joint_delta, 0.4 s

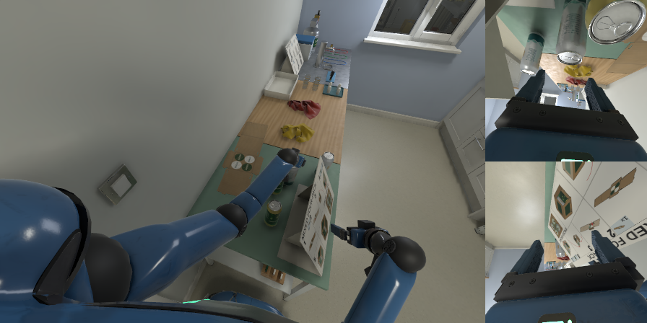R joints 18 -9 134 19 -94 -28, 450 -257 264, 55 17 -82, -30 95 0, 94. L joints -22 37 58 -6 -50 8, 757 -44 224, 69 -20 -70, 28 96 0, 78. Torso joints 816. Base. Camera 105 22 918, 62 19 -76, 29 -96 0

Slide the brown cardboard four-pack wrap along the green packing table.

R499500500499500501500 L550476548531464455482 B500500500
